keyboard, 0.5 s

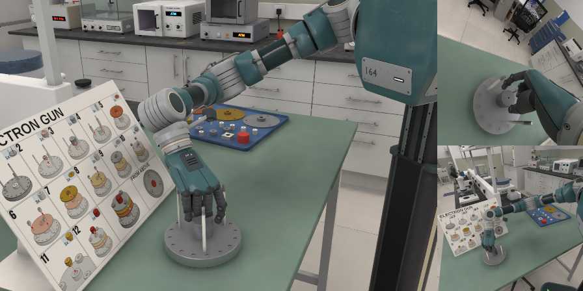R -34 460 685, 1 100 -1, 62 -1 -79, 15, tips -4 26 125, 35 67 125, 7 45 69, -10 42 62, -21 41 56. Base. Camera 523, 0 41 91, 100 1 0

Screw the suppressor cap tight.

> f1 x15 thumb 15 10 -2 index -9 -12 -5
